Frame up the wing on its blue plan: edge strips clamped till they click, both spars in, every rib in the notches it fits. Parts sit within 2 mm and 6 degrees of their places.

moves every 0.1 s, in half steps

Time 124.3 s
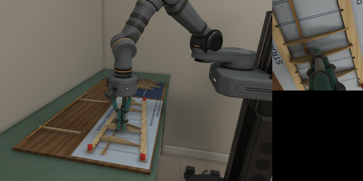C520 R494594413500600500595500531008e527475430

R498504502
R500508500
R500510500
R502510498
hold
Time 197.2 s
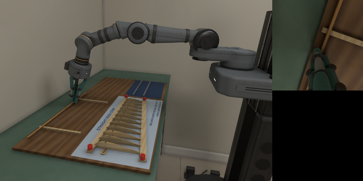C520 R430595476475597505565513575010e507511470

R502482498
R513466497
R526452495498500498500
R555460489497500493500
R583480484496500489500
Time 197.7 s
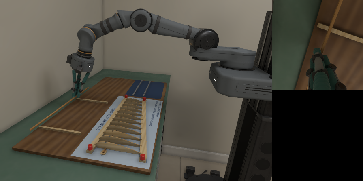C520 R436587474476597504565513575010e510495470

R596494479497500487500
R602500478497500487500
R602504480497500487500
R602504480495500485500e536454505
R602502480495500485500
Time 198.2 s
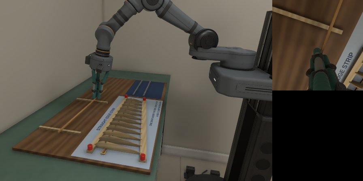C520 R463586468485599501566509575010e520476470

R602502480495500487500
R602502478495500487500
R601502478495500487500
R590504482497500487500
R579508485497500487500
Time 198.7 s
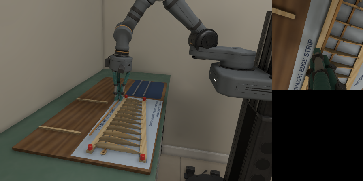C520 R489586463495600496567506574010e529466469

R549516490
R524522495
R507516497
hold
R500500500
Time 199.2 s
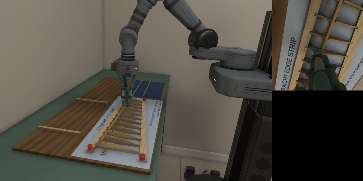C520 R496590461499600495567504574010e529466469

hold
hold
R500504500498500500500
R500506500496500499500
R500508500
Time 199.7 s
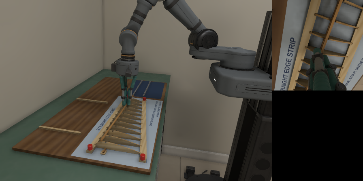C520 R496590461499600494567505574010e529467469

R500506500
hold
hold
R502500500498500500500
hold
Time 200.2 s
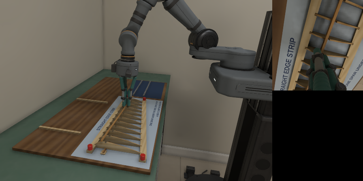C520 R496591461499600494567505574010e529467470

hold
R500502500
hold
R502498500
R506494499
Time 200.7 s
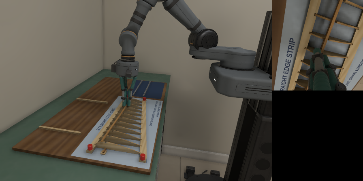C520 R496591461499600493567506574010e529467470

R507496497502500500500
R505502497
R500508498
R500510500502500498500
R498508502
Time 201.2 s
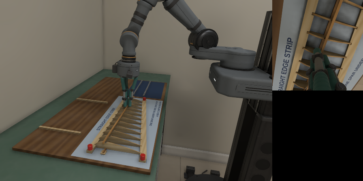C520 R497592461499600495567504574010e528467469

R500506500502500500500
R500504500
hold
hold
R500500500500500500510
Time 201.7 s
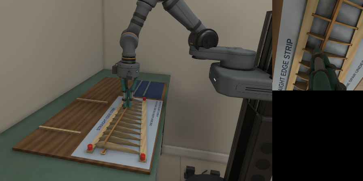C520 R497593461499600496567504575010e528468468

R500500500500500500507
hold
hold
R500500500
R500494500
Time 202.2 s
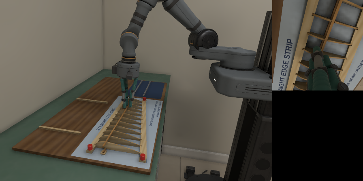C520 R497592461499600496567504574017e528468468

R502490480502500500500
R506490442504500499500
R507496434504500499500
R503504464
R501508494
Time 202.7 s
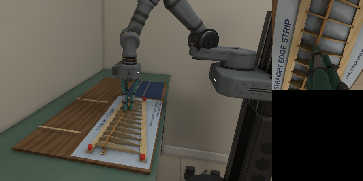C520 R498591451500600498567501575017e529467460

R501508504500500500500
R500506502
hold
hold
R500502500
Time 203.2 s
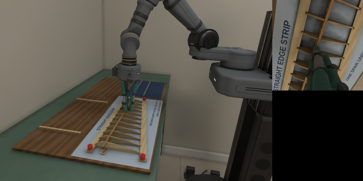C520 R498592451500600498567501575017e528468459

hold
hold
R500490500
R500476500500500500533
R501452504
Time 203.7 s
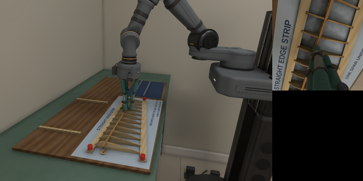C520 R498590451500600498567502574018e530466460

R504432511
R505426524
R507432534
R506452532
R504474521
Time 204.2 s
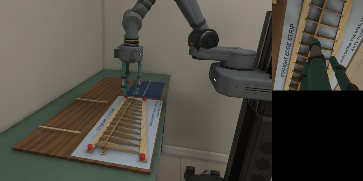C520 R500573457499600498567502574050e541456466

R502490509
hold
R500500502
hold
hold
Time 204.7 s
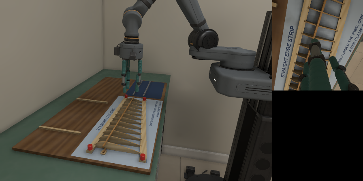C520 R500571459500600498567502575050e542456467

hold
hold
hold
hold
hold
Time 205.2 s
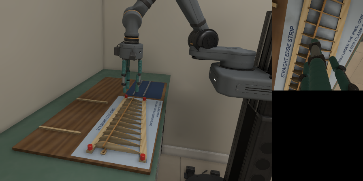C520 R500571459500600498567501574050e542456467

hold
hold
hold
hold
hold
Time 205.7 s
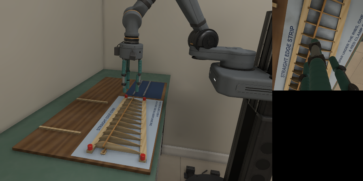C520 R500571459500600498567501574050e542456467

done
